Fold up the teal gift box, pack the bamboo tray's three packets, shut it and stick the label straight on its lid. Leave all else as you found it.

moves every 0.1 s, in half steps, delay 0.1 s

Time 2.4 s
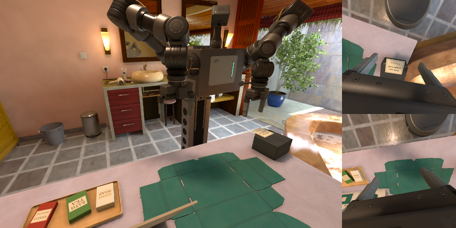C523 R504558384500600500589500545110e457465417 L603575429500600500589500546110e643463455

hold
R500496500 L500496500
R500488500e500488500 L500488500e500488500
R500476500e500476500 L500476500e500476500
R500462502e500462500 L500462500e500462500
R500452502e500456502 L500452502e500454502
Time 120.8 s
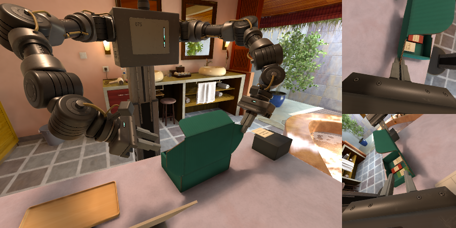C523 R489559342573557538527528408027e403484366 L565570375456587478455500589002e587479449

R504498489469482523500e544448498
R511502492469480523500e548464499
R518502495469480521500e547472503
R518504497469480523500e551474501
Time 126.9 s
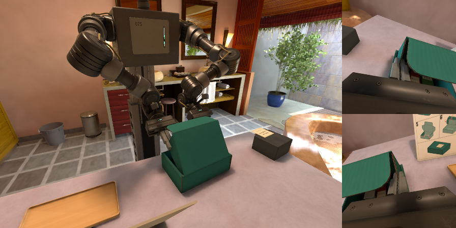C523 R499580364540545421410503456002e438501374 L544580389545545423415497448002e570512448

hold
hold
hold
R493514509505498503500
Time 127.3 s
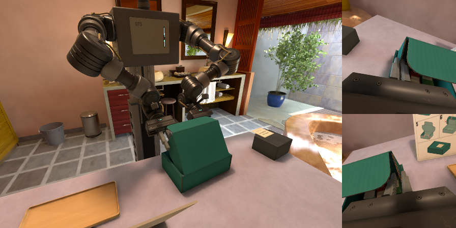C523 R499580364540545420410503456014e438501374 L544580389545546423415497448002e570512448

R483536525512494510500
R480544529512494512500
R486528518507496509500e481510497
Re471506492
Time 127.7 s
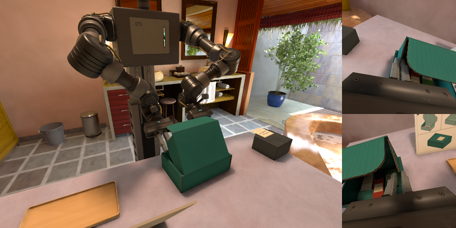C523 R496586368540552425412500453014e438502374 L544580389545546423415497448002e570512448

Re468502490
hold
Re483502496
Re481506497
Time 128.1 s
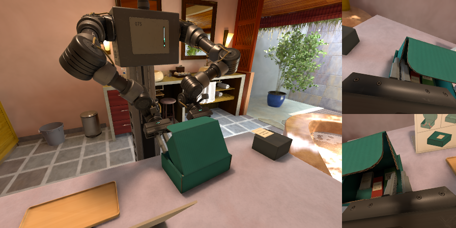C523 R496586369540553425412500453014e433503373 L543580389545546423415497448002e570512448

hold
Re490508499
Re492514503
hold
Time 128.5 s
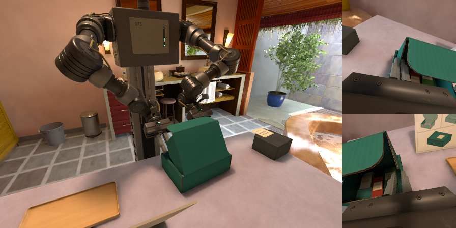C523 R496586369540553425412500453014e430505373 L543580389545546423415497448002e570512448

Re493516505
Re493522507
Re492530511
Re494530513
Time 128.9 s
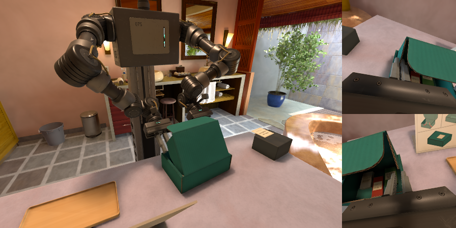C523 R496586369540553425412500453014e427509374 L543580389545545423414497448002e570513448

Re492536515
Re488540516
R500500500500500500540e483542519
R484498488503490504540e425538511
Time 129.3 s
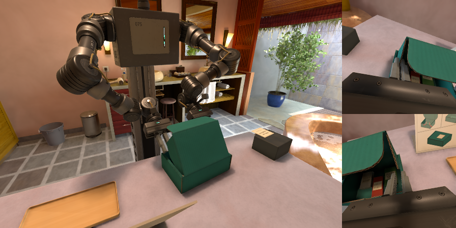C523 R496586369540553425412500453014e425516377 L543580389545546423414497448002e570513448

R462492473505478509540e351522502
R446486461510466513535e316496496
R448480463512462514500e338470495
R462476475512460516500e385450490
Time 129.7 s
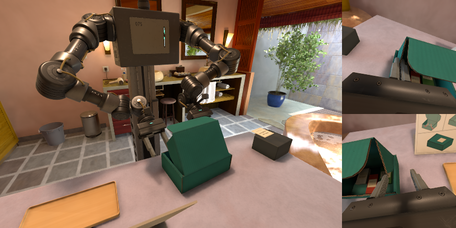C523 R489584364546559434419497441066e403520378 L543580389545546423415498448002e570512448

R480472487512462516500e433440481
R495468497515462518500
R502468502515462518500
R505466503515462518500
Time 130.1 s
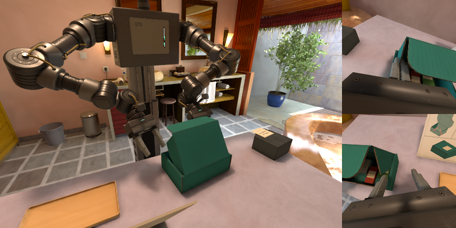C523 R486579361554569452437495422066e387510375 L544580389545546423414497448002e570513448

R507466505515464518500
R507466505515464518500
R509464505513464518500
R507464505512464516500
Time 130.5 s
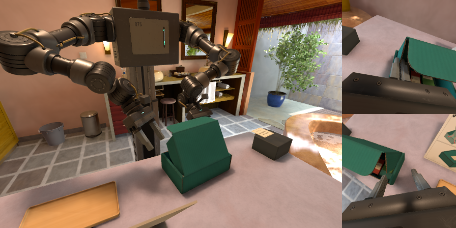C523 R487572362554580475462497408066e389496370 L543580389545545423414497448002e570513448

R507464505512464516500
R505464505512464516500
R507464505512464516500
R511466506512464516500
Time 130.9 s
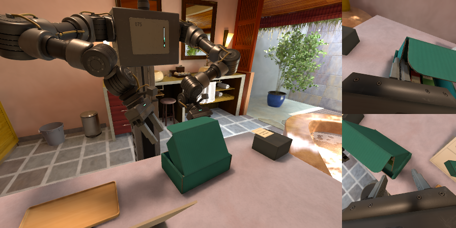C523 R488566363550586491482501402066e393489367 L543580389545546423415498448002e570513448

R517468508513462518500
R532476513513462518500
R547484517512464516500
R564494523512464516500
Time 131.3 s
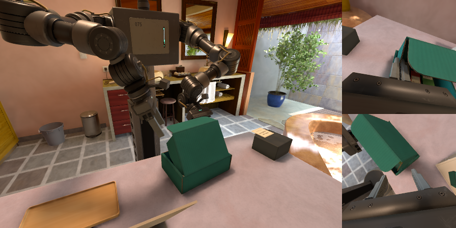C523 R492560365540591511506509401066e403480365 L543580389545546423415498448002e570513448

R574498526512464516500
R581502529513464518500
R583502526513464518500
R578502525512466516500
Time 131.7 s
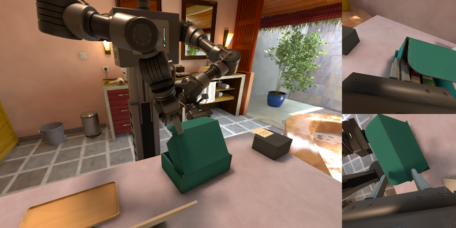C523 R506560370525593527528519406066e428477367 L543580389545546423415498448002e570513448

R568500522510472513500
R549500517505478509500
R536500511503484506500
R521500503503492504500
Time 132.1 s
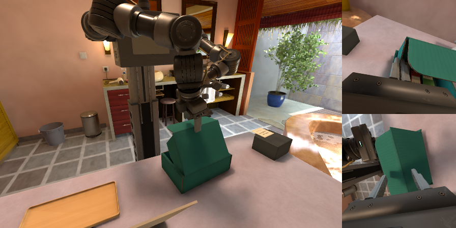C523 R518560374511593536543528414066e456474378 L544580389545546423414497448002e570513448

hold
hold
hold
hold
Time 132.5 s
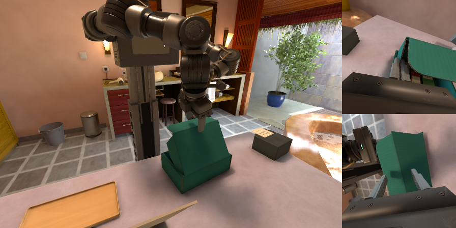C523 R520560374510592537545529415066e463475382 L543580389545546423415498448002e570513448

R501512508498498498500
R504524516496496499500
R505530520495496497500
R505528518495496497500 L500500500500500500512
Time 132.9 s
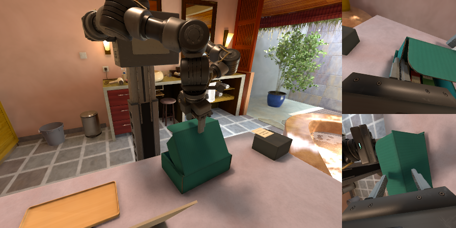C523 R521563376510593535547527416066e462476381 L543580389545546423415498448002e570513448

R502518512
hold
R500502502
L498504502
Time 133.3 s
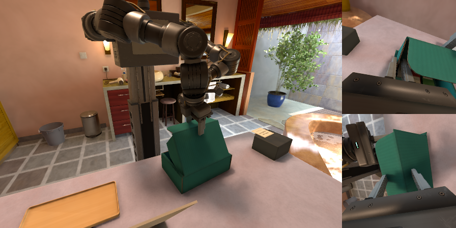C523 R521566378510593534548526416066e461478381 L544580389545546423414498448014e570513448

L494528517506504501500
L499550533510506503508
L537532543507500507500
L571500542500494512500
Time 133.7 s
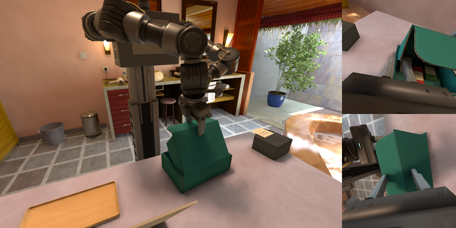C523 R521566378511593534548526416066e461478381 L545586394543549424413498450022e570510446

L565486531497492510500e559452518
Le543472516
L505498503e531492520
Le526494514
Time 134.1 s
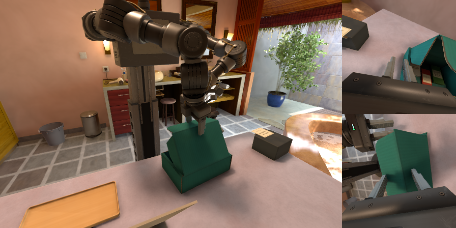C523 R521566378510593534548526416066e461478381 L553584398543550425416494447022e578504449

Le522492511
Le517492508
hold
Le511494504
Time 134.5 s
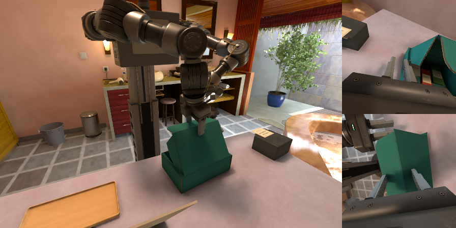C523 R521566378511593534548526416066e461478381 L553584398543551425416494447022e582503452

hold
hold
Le502498502
hold
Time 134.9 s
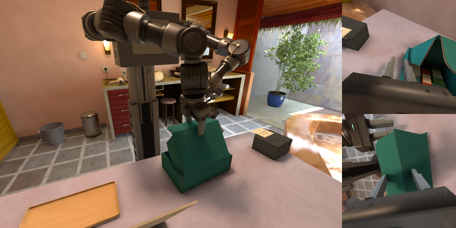C523 R521566378511593534548526416066e461478381 L553584398543551425416494447022e584503453

Le502500502
L500500500e500498498
Le500498498
Le491526505
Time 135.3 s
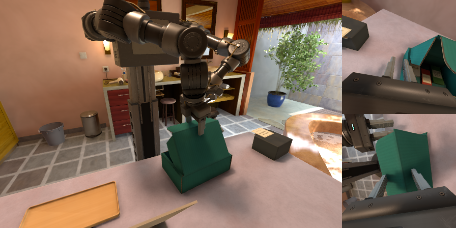C523 R521566378511593534548526416066e461478381 L553584398543551425415494447022e584503453

Le489536508
Le485546510
Le482558513
Le478572517
Le473588524
L508498503498498502528e479598535
L533492515494492511500e520478511
R500504500498500500500 L559488528491484522500e524554553
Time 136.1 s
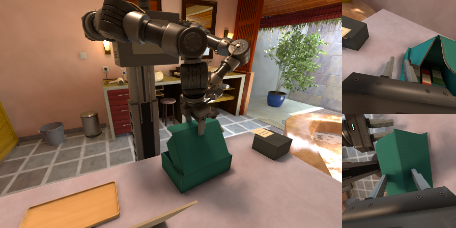C523 R521566378511593534548526416066e461478381 L553584398543551425416493447033e584503453

R502518498493500497500 L565490531488480528500e534612606
R504532497489500494500 L563494531485476533500e536626622
R501544496485500492500 L584490538479468535500e543608631
R503544493482500490500 L591490539477466536500e542574625
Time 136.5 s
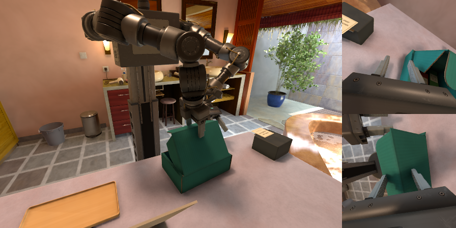C523 R521569377513595530548520415066e459479380 L559584401541555427424477439050e589510463

R503538493484500490500 L567496531480470531500e536536598
R501534496484500490500 L543502518484476531500
R496532501480500489500 L539502517486476530500
R493532507476502485500 L539500519486476530500
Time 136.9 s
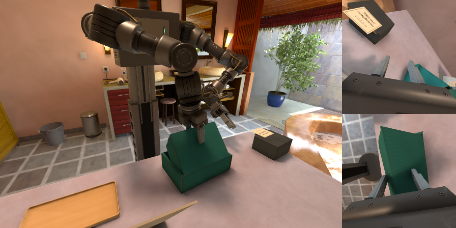C523 R522576377520596517549506413066e453484376 L573583408544556430448452429050e598521488

R492534513471500484500 L540500523486476530500
R492530513474500486500 L535500521488480528500
R495520509482500490500 L524500513492488517500
L508500503497496507500
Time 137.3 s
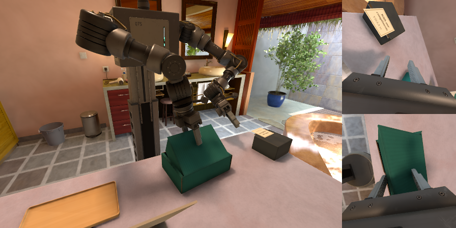C523 R520581379529596501549486414066e445487373 L580583412543558431467439428050e602522500

R500504500
hold
hold
hold
R498512502491500495500 L513500508496492511500
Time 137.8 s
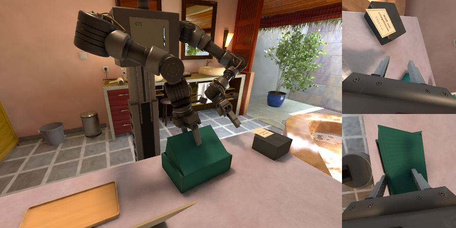C523 R520582379529596501549486414066e445487373 L580583412543558431467439428050e602522500

R497520505484500490500 L529502516489482524500
R495526507478500489500 L540502523486476530500
R495526507480500489500 L540500523487476532500
R497524507 L537500521487476532500
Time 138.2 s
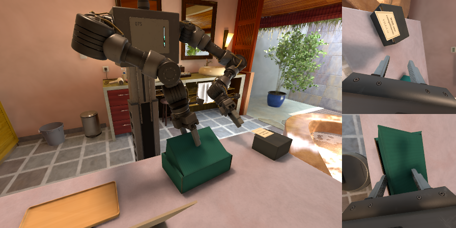C523 R520584380534594492548476416066e443490373 L584583414543560432482432429050e604521506

R497522507500500500500 L539502521487476532500
R497520505516500510500 L537502521486476530500
R495520507529500516500 L539502521486476530500
R497520505535500521500 L537502521487478532500
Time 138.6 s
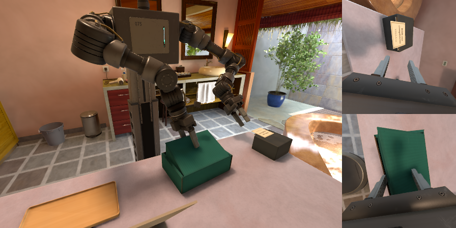C523 R519588381535593490547473416066e443492373 L591583418541562433508424435050e606519516

R497520505538500523500 L537500519488478530500
R498520502538500523500 L524500513493486519500
R500520500537500519500 L509500505497494508500
R500514500524500513500
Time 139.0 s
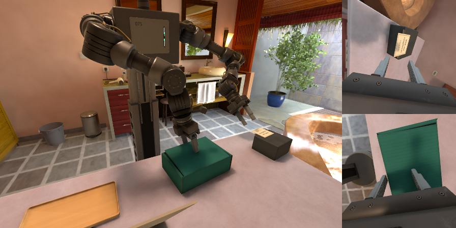C523 R519591382522597512549500413066e449494377 L598583422538564434531423444050e608516522

R500506500511500506500
L500500498500500500500
hold
hold
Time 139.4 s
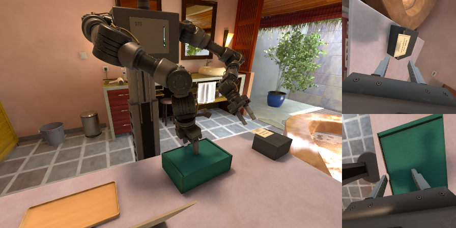C523 R519592382517596522549511413066e454494379 L598583422538564434532423444050e608516522

hold
L502502498
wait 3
R498476500 L512524474
R498446498504502501460 L523544452500500500483
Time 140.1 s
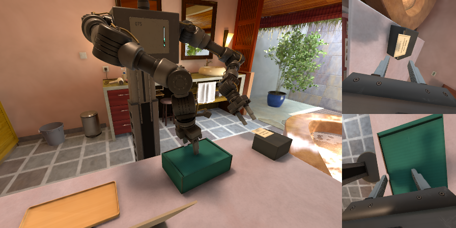C523 R518591382517596522549511413066e454494379 L599584421538564433532423444050e607517521

R496446486504516501460 L525546450e487522455
R489472479502528502460 L517532465
R488494484502524502460 L506514485
R493498493500512502460
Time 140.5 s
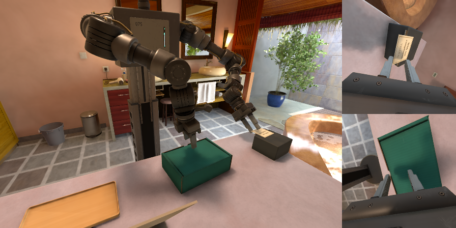C523 R517584379519596521538512408040e450490376 L602591413538564434532424444033e606520515

R500498500500502500467
L502500502500500500467
hold
hold
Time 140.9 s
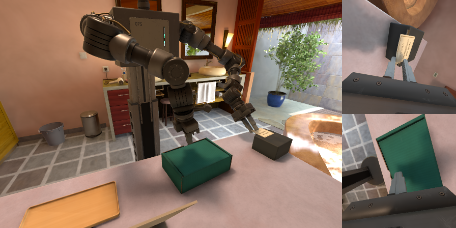C523 R517584379519596520536512408000e449490376 L601591414538565434532424444012e605521515

hold
R501504496
hold
hold
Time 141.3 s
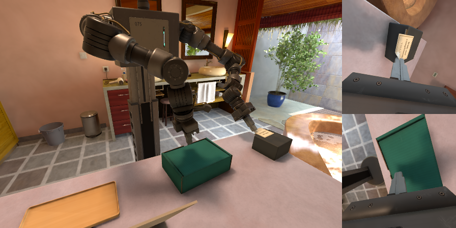C523 R517584379519596520536512408000e449490376 L602590414538564434531424444000e605520515

hold
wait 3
R503504495
R505504495
hold
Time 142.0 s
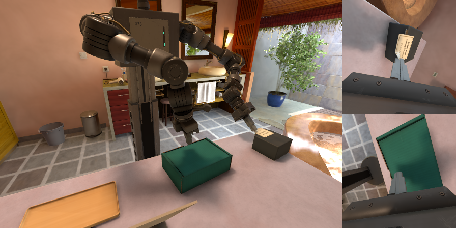C523 R517584379519596520536512408000e449490376 L602590414538564434531424444000e606520515

hold
hold
R496500486500516502500 L507502493492500513500
R488500473503532504500 L507500493484500527500
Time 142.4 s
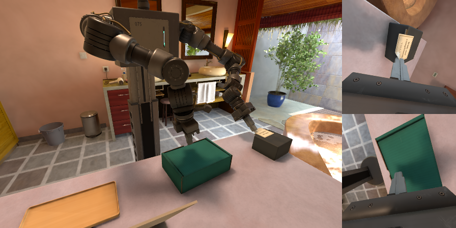C523 R517584379519596520536512407000e449490376 L602590414538564433532424444000e606520516

R485498464503542504500 L509496495479500537500
R485500464503542504500 L509494495479500537500
R485500464500542502500 L507492495481500533500
R485500466500542502500 L507488493482498527500
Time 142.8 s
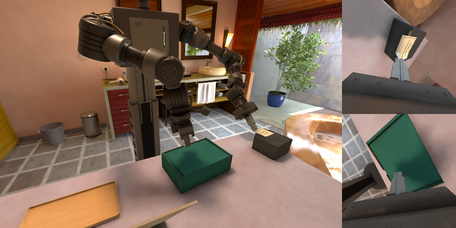C523 R514583373522596516510514401000e443492374 L602589414523563425549427453000e607518522

R483498466502542502500 L507478493487498520500
R483498466503542504500 L501464490492498511500
R481498466503542504500 L479452481501500492500
R479496469501542504500 L447444471509500477500
